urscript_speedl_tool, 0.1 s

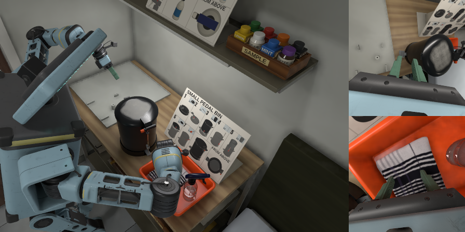R 34 1096 696, 14 99 9, 44 2 -90, 70. L -260 824 1078, 48 87 -10, 33 -29 -90, 28. Base. Camera 1137, 3 72 70, 100 -5 0

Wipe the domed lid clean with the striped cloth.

speedl(in_tool([-0.011, 0.005, 0.055, 0.00, 0.00, 0.00]), a=5) # right
rq_move(93) # right
speedl(in_tool([0.000, 0.000, 0.000, 0.00, 0.00, 0.00]), a=5) # left
rq_move(191) # left
set_base([0.000, 0.000, 0.00])
